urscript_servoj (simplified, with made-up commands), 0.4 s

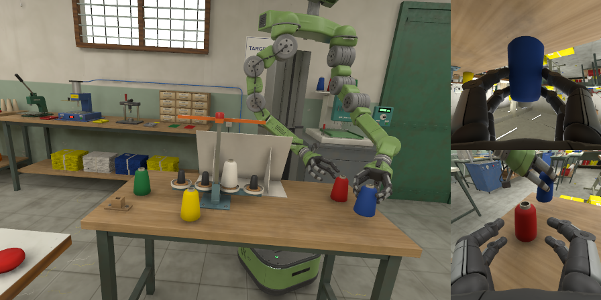R joints -61 -56 52 58 73 63 13, 373 -91 97, 94 3 -34, 3 -100 0, 70, tips 18 -43 147, 18 43 146, -18 43 147, -18 -43 146. L joints -20 22 28 16 -130 49 -11, 608 -156 112, 31 -75 -58, 93 38 1, 48, tips 19 31 146, 18 -33 146, -18 -29 146, -18 28 146. Torso joints 829. Base. Camera 1097 -974 452, -87 42 -25, 42 90 6
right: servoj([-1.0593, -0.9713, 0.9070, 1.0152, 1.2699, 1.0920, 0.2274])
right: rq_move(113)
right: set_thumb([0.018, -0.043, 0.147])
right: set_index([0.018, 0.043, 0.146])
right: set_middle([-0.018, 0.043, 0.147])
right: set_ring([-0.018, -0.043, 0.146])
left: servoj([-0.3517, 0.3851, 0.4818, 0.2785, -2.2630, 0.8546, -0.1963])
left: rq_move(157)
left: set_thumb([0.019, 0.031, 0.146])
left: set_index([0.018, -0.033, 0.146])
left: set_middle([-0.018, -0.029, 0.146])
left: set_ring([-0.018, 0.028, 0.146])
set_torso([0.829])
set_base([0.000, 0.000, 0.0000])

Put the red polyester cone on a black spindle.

right: servoj([-0.9057, -0.9004, 0.8708, 0.9837, 1.2242, 0.9423, 0.2778])
right: set_thumb([0.018, -0.044, 0.147])
right: set_middle([-0.018, 0.043, 0.146])
left: servoj([-0.3514, 0.3842, 0.4829, 0.2788, -2.2632, 0.8551, -0.1962])
left: rq_move(187)
left: set_thumb([0.018, 0.014, 0.142])
left: set_index([0.018, -0.007, 0.139])
left: set_middle([-0.018, -0.005, 0.139])
left: set_ring([-0.018, 0.004, 0.138])
set_base([0.000, 0.000, 0.0001])
